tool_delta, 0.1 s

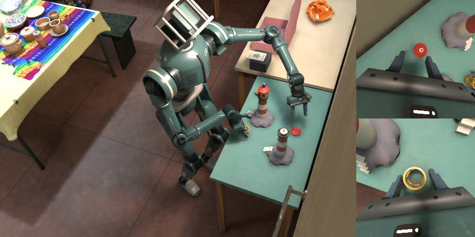R 164 1685 1257, 41 91 3, 8 0 -100, 67. L 461 1599 1271, 10 91 -41, -97 0 -24, 54. Base. Camera 1713, -10 77 63, 99 13 0

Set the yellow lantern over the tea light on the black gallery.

R500499502500500500500 L500500500 B500500500
